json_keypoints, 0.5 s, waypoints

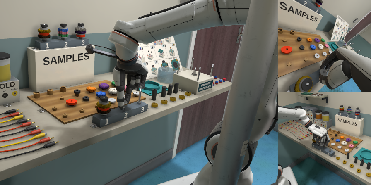R 477 114 60, -1 0 -100, 78 -62 0, 24, tips 21 44 177, 34 88 178, 8 89 178, -14 61 79, -31 59 72. Base. Camera -360 558 463, 80 -49 -36, -49 -87 10
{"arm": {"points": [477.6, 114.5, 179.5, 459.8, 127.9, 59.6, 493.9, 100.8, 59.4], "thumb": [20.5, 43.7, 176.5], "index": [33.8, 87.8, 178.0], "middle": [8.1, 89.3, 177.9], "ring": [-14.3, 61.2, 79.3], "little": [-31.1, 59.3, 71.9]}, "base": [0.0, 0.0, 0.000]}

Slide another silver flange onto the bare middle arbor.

{"arm": {"points": [477.4, 114.3, 167.2, 465.3, 123.2, 47.3, 488.1, 105.1, 47.2], "thumb": [22.1, 65.4, 170.4], "index": [31.8, 76.5, 174.5], "middle": [7.9, 78.5, 173.9], "ring": [-14.5, 61.6, 78.9], "little": [-30.2, 58.9, 72.7]}}
